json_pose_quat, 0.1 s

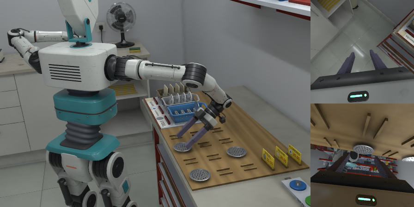R 131 -457 874, -54 57 -62, -73 -69 0, 98. L 489 290 1040, 42 0 -91, 0 -100 0, 60. Base. Camera -1221 -1027 1665, 82 43 -38, 44 -90 -7
{"right": {"position": [0.131, -0.457, 0.874], "rotation": [0.174, -0.825, 0.356, 0.402], "gripper": 0.098}, "left": {"position": [0.489, 0.290, 1.040], "rotation": [0.001, 0.977, 0.000, 0.215], "gripper": 0.060}, "base": [0.000, 0.000, 0.000]}

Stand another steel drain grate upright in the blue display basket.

{"right": {"position": [0.131, -0.457, 0.870], "rotation": [0.174, -0.826, 0.356, 0.401]}}
